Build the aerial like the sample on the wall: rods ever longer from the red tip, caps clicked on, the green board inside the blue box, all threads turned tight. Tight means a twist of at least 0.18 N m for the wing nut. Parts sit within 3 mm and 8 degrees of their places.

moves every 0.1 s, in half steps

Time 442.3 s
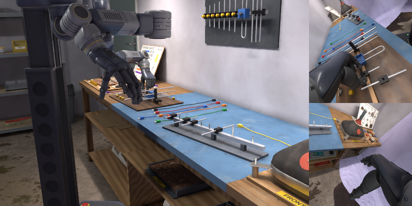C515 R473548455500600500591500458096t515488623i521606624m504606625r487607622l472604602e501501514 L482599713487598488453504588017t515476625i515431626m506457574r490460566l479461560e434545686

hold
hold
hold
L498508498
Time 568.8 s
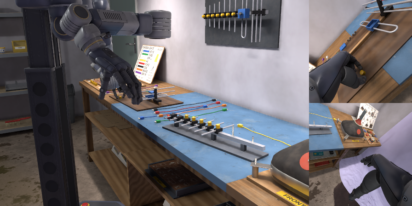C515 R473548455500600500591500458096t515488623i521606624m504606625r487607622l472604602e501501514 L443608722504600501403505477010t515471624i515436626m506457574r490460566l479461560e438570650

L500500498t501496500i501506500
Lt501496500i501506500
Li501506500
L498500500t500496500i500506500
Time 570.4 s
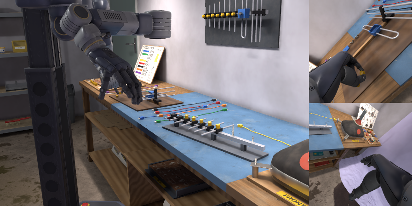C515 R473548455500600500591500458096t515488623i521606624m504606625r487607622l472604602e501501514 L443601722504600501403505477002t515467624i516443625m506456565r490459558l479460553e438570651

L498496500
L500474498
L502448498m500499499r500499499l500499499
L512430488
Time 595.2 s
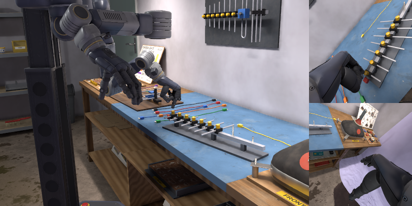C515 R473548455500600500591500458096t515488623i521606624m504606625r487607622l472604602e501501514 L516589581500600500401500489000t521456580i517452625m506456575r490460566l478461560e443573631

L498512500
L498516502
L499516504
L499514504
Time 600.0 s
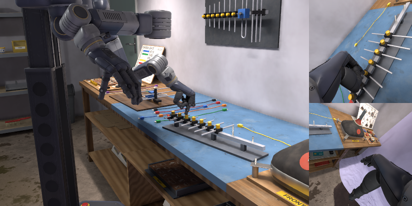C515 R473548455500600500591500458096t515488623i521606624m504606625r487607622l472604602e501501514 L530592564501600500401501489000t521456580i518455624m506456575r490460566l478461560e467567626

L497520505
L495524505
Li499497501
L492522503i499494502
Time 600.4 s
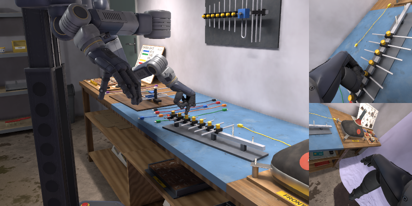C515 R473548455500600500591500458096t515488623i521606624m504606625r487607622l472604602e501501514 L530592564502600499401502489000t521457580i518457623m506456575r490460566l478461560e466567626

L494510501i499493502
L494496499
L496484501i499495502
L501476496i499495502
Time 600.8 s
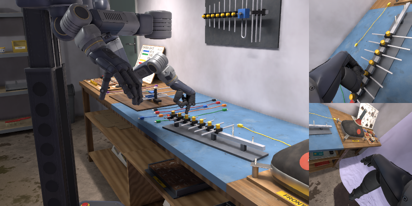C515 R474548455500600500591501458096t515488623i521606624m504606625r487607622l472604602e501501514 L530590564500600500401500488000t521456580i517452625m506456575r490460566l478461560e467567625

L521482468i500498501e545476481
L541494443i500501500
L533504456
L512514484
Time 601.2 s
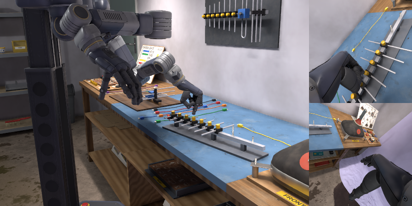C515 R474548454500600500591501458096t515488623i521606624m504606625r487607622l472604602e501501514 L536590555500600501401500488000t521456580i517453624m506456575r490460566l478461560e477562620

L498518500
L497516505
L497514507
L497518507
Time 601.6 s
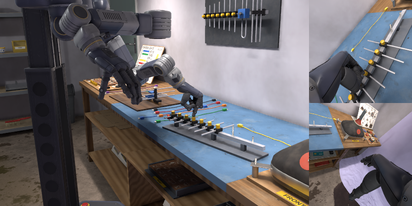C515 R473548455500600500591500458096t515488623i521606624m504606625r487607622l472604602e501501514 L537592555501600499401501489000t521456580i518454624m506456575r490460566l478461560e476562620

L497522505
L495524507
Li499497501
L493522505
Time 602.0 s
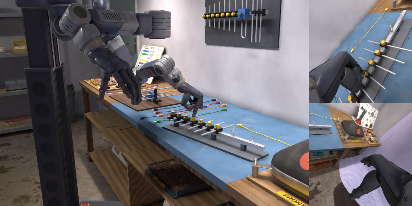C515 R473548455500600500591500458096t515488623i521606624m504606625r487607622l472604602e501501514 L537592555502600499401502488000t521457580i518456623m506456575r490460566l478461560e475562620

L492510503
L492496501i499496502
L494486501i499495502
L499476496i499495502
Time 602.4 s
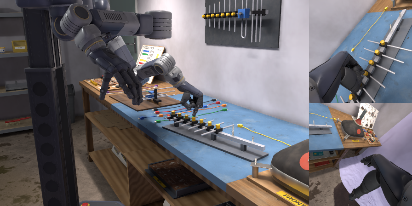C515 R474548454500600500591501458096t515488623i521606624m504606625r487607622l472604602e501501514 L537590555500600500401500488000t521456580i517452625m506456575r490460566l478461560e476562620

L521480468i500498501
L541492443i500501500
L533496456i500502499
L512498484
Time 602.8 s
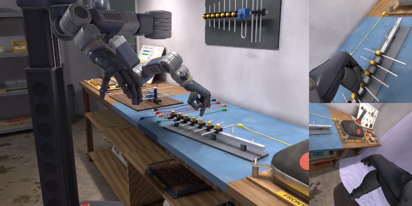C515 R474548454500600500591501458096t515488623i521606624m504606625r487607622l472604602e501501514 L543588546500600501401500488000t521456580i517454624m506456575r490460566l478461560e483556612

hold
hold
Li500498501
hold
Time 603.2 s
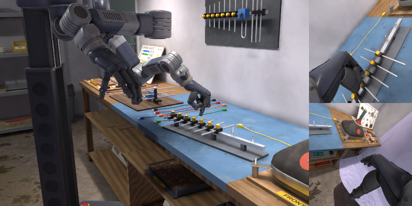C515 R473548455500600500591500458096t515488623i521606624m504606625r487607622l472604602e501501514 L543588546500600500401500488000t521456580i518454624m506456575r490460566l478461560e483556612

L498504502
L498512502
L499516504
L499516504
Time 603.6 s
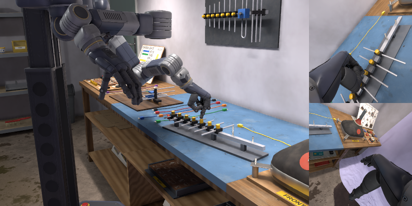C515 R473548454500600500591500458096t515488623i521606624m504606625r487607622l472604602e501501514 L543591546500600500401500488000t521456580i518453624m506456575r490460566l478461560e482557612

L499514504
L497516505
L497520505i499498501
L495522505
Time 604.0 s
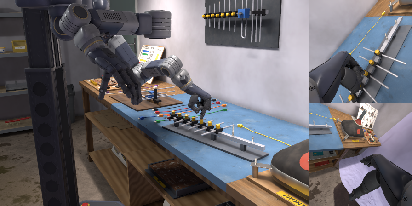C515 R473548455500600500591500458096t515488623i521606624m504606625r487607622l472604602e501501514 L543592546501600499401501489000t521456580i518455623m506456575r490460566l478461560e481557613

L493524505
Li499497501
L493516505
L494502503i499496501
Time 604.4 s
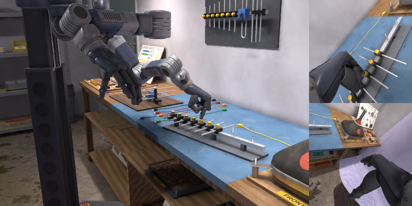C515 R473548455500600500591500458096t515488623i521606624m504606625r487607622l472604602e501501514 L543592546501600499401501488000t521456580i518455623m506456575r490460566l478461560e481557613

L494490501i499495501
L496480501e512490500
L509476482i499497501
L535484452i500498501
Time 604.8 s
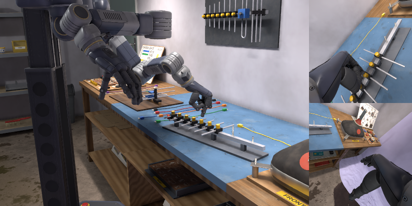C515 R473548455500600500591500458096t515488623i521606624m504606625r487607622l472604602e501501514 L545589543500600500401500489000t521456580i517453624m506456575r490460566l478461560e484555611

L540500445
L522512470
L503516495
L497516507
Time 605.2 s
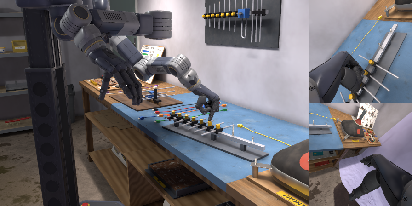C515 R473548454500600500591501458096t515488623i521606624m504606625r487607622l472604602e501501514 L549591537500600500401500488000t521456580i518452625m506456575r490460566l478461560e487549604

L497514507
L497516505
L497520505i499499500
L497524507i499498501
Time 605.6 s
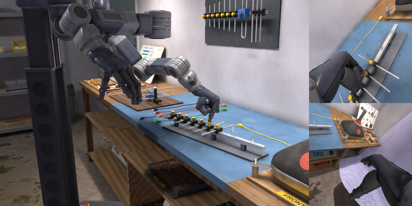C515 R473548455500600500591500458096t515488623i521606624m504606625r487607622l472604602e501501514 L550592537501600499401501489000t521456580i518455624m506456575r490460566l478461560e486550605

L495524507
Li499497501
L493516505i499496502
L492502503
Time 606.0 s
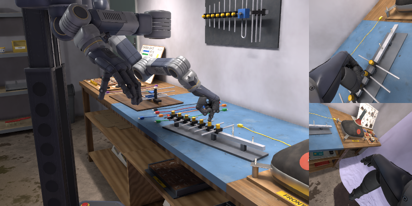C515 R473548455500600500591500458096t515488623i521606624m504606625r487607622l472604602e501501514 L550592537501600499401501489000t521456580i518455624m506456575r490460566l478461560e486550605

L494490501i499495502
L494480501i499495502
L510476484i500498501
L537486452i500501500
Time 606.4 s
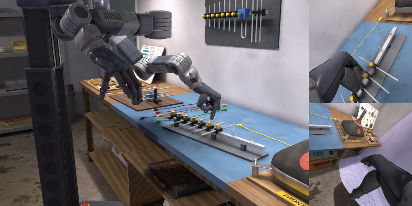C515 R473548455500600500591500458096t515488623i521606624m504606625r487607622l472604602e501501514 L552589534500600500401500488000t521456580i517450625m506456575r490460566l478461560e487548603

L540500445i500502499
L520510471
L503516495i500501500
L499516504
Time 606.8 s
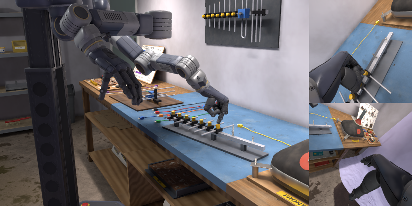C515 R473548454500600500591501458096t515488623i521606624m504606625r487607622l472604602e501501514 L556591528500600500401500489000t521456580i517452625m506456575r490460566l478461560e489541594

L497514507
L497516507i500501500
L497520507i500499500
L495524507
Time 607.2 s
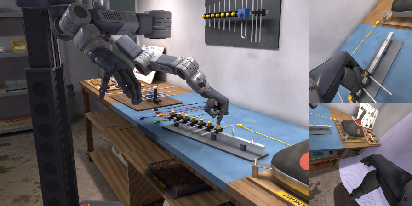C515 R473548455500600500591500458096t515488623i521606624m504606625r487607622l472604602e501501514 L557592528501600500401501489000t521456580i518455623m506456575r490460566l478461560e489541594

L493524507
Li499495502
L493516505i499494502
L492502503
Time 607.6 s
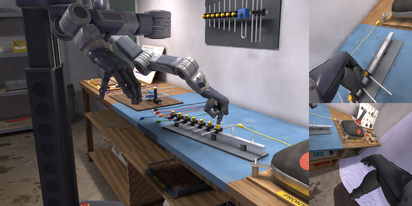C515 R473548455500600500591500458096t515488623i521606624m504606625r487607622l472604602e501501514 L556592528501600499401501489000t521456580i518454624m506456575r490460566l478461560e489541594

L494490503i499496501
L496480503i499496501
L496476503i500498501
Li500498501
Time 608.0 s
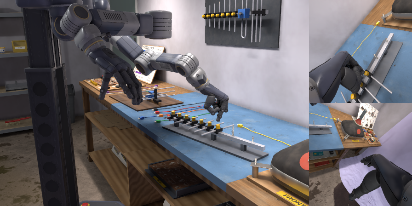C515 R473548455500600500591500458096t515488623i521606624m504606625r487607622l472604602e501501514 L556588528500600500401500488000t521456580i517452625m506456575r490460566l478461560e489541594

Li500499500
hold
hold
L498498502i500498501
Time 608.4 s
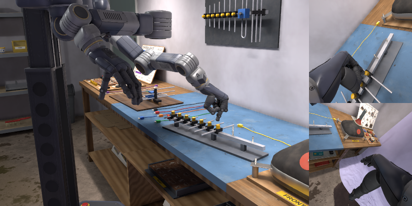C515 R473548454500600500591500458096t515488623i521606624m504606625r487607622l472604602e501501514 L556588528500600500401500488000t521456580i518454624m506456575r490460566l478461560e489541594

Li500498501
L496496503
L496496503
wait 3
L498498502t499499508i498491502
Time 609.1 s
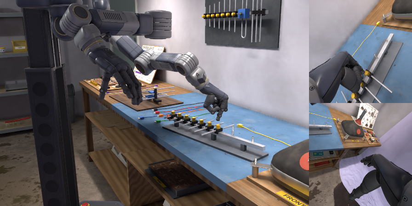C515 R473548454500600500591500458096t515488623i521606624m504606625r487607622l472604602e501501514 L556588528500600500401500488000t521456580i518452625m506456575r490460566l478461560e489541594

Lt498508529i497472504
Lt495532542i497459503
Lt495551534i499451498l501500500
Lt496546515i500464495
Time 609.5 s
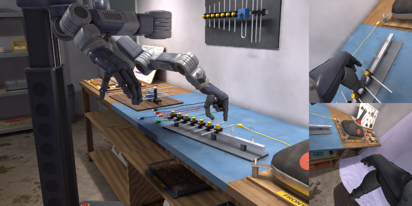C515 R473548454500600500591500458096t515488623i521606624m504606625r487607622l472604602e501501514 L556588528500600500401500488033t517483623i515414628m506456575r490460566l478461560e489541594

Lt498528500
Lt499511498
hold
Lt500499500i500501500
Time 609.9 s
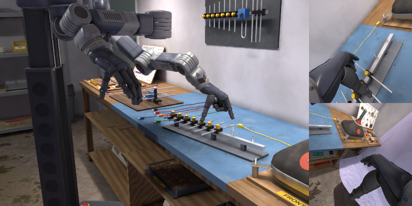C515 R473548454500600500591500458096t515488623i521606624m504606625r487607622l472604602e501501514 L556588528500600500401500488071t515512623i515395624m506456575r490460566l478461560e489541594

L498492502500494498500t500487501i500509501
L500480502500486498500t500485501i500512501
L500480500499476496500i500512500
L500490500501468494500i500512500
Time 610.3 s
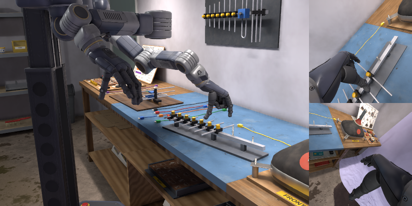C515 R473548455500600500591500458096t515488623i521606624m504606625r487607622l472604602e501501514 L556585528502600500402502478051t515498626i515408625m506456575r490460566l478461560e489539591

L498506500503472493500i500513500
L498524500502480498500t500498498i500513500
L498524502500490498500t500490500i500512500
L498510502t500488500i500512500
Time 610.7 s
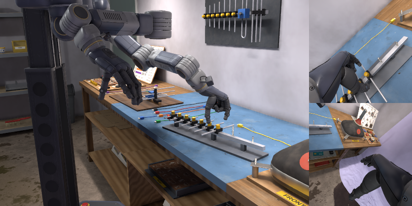C515 R473548454500600500591500458096t515488623i521606624m504606625r487607622l472604602e501501514 L557589528504600502407505463038t515493624i515423625m506456575r490460566l478461560e487535585

L498500502500500500500t500489500i500511500
Lt500490500i500505500
L496498503t500490500i500503500
Lt501494500
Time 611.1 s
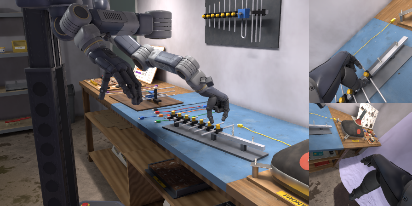C515 R473548455500600500591500458096t515488623i521606624m504606625r487607622l472604602e501501514 L556589528504600502407505463020t515479625i515432625m506456574r490460566l478461560e487535585

Lt500498499i500506499m500500499r500500499l500500499
Lt500496500i500501500m501500500
L498504502t500497499i500503499
L498514502t501493499i501506499m500500498r500500498l501500498
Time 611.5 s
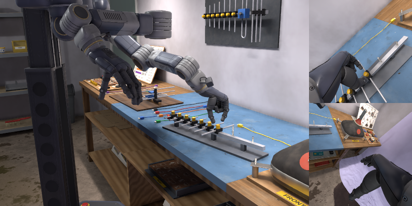C515 R473548455500600500591500458096t515488623i521606624m504606625r487607622l472604602e501501514 L556590528504600502407505463013t515474624i515435625m507456574r490460566l478461559e487535585

L498520502t500499500i500501500m499500500r500500501l501500500
L498520502t500497500i500503500m500500499r500500499l501500500
L496514503t499501501i499495501m500500501r500500501l500500501
Lm500500501r500500501
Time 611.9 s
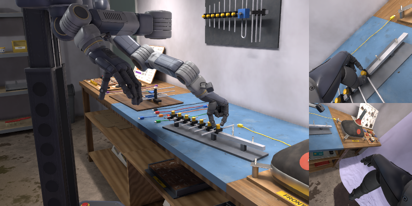C515 R473548454500600500591500458096t515488623i521606624m504606625r487607622l472604602e501501514 L557594528504600502407505463009t515471624i516438625m506456573r490460565l479461559e486535584

hold
L498498502t500501500
hold
Lt500498500i500501500
Lt500495500i500505500
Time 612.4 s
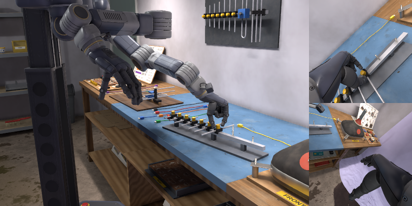C515 R473548454500600500591500458096t515488623i521606624m504606625r487607622l472604602e501501514 L556594528504600502407505463011t515472624i515435625m506456574r490460566l478461559e486535584

Lt500495500
Lt500495500i500505500
Lt500496500i501506500
Lt500501500i501505500
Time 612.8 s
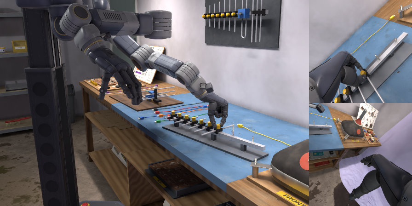C515 R473548454500600500591500458096t515488623i521606624m504606625r487607622l472604602e501501514 L556594528504600502407505463004t515468625i516440626m506456574r490460566l478461559e486535584

Lt500498499i500502499
Lt501493498i501506498m500500499r500500499
Lt501488497i501509497m500500497r500500497l501500497
Lt501487496i502511496
Lm500500497r500500497
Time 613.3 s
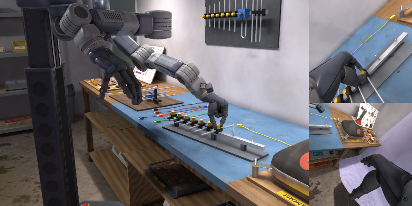C515 R473548454500600500591500458096t515488623i521606624m504606625r487607622l472604602e501501514 L556594528504600502407505463002t515466624i516442625m506456572r490460563l479461557e486535584

L498496502i502512496m500500497r500500497l501499497
L498492502m500500497
L498490502m500500497r500500497
Lm500500497r500499497l500500498
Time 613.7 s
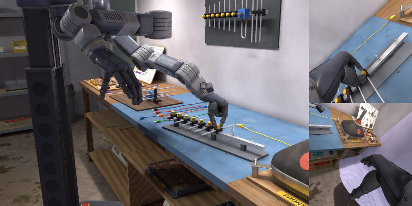C515 R473548454500600500591501458096t515488623i521606624m504606625r487607622l472604602e501501514 L557594528504600502407504463003t515467624i516442626m506456568r490460560l479460554e486535584

hold
Li502511496m500500497r500499497l500500498
hold
Lt501494499i501505499m500500499r500500499
Lt500501500i499500500m500500502r500500501l500500501
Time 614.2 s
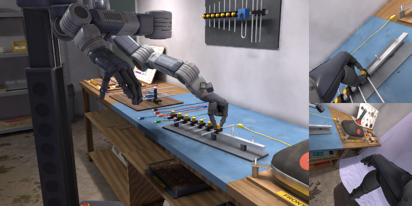C515 R473548454500600500591500458096t515488623i521606624m504606625r487607622l472604602e501501514 L557594528504600502407505463003t515467624i516442626m506456565r490459557l479460552e486535584

Lt500502500i499498500m500500502
Lt500503500i499497500
Lt500503500i500496500
Lt500504500i500494500m500500502r500500502l500500502
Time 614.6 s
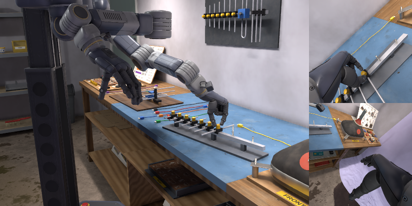C515 R473548454500600500591500458096t515488623i521606624m504606625r487607622l472604602e501501514 L557593528504600502407505463008t515470624i515439626m506456567r490459558l479460553e487535584

Lr500501504l501502503
Lm500499503r500501504l501502503
Lm500500502r500500504l501501503
Lm500500502r500499503l500500502
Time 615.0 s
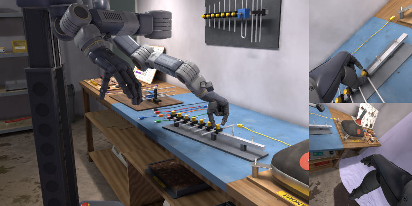C515 R473548454500600500591500458096t515488623i521606624m504606625r487607622l472604602e501501514 L557593528504600502407505463013t515473624i516434626m507455570r491460563l479462557e486535584

L497488505m500500502r500500502
L495470507m500500502r500500502l500500501
L485470521m500500502l500500501
L469486544e507544558
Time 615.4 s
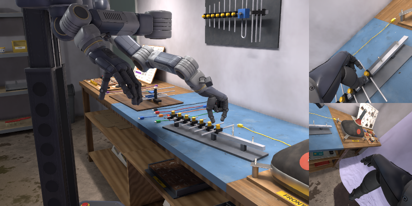C515 R473548454500600500591501458096t515488623i521606624m504606625r487607622l472604602e501501514 L555589529504600502407505463013t515473624i516434626m507456572r491460565l479462558e487537587

L465504548m500500502l500499501e501548559
L473514535
L485522519m500501501
L493526507
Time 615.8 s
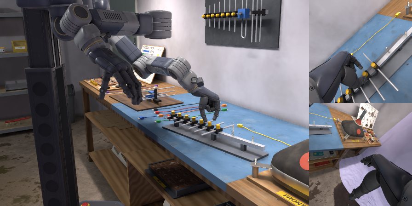C515 R473548455500600500591500458096t515488623i521606624m504606625r487607622l472604602e501501514 L550591537504600501407505463013t515473624i516434626m507456574r491460566l479461559e487546597

L496520503
L498508502
hold
hold
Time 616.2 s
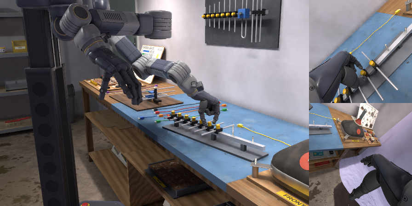C515 R473548454500600500591500458096t515488623i521606624m504606625r487607622l472604602e501501514 L550594537504600502407505463012t515473624i516434626m507457574r491460566l479461559e486546597

Lt500499500i499502500
Lt500495500i500506500
Li500506500
Lt500495500i501507500
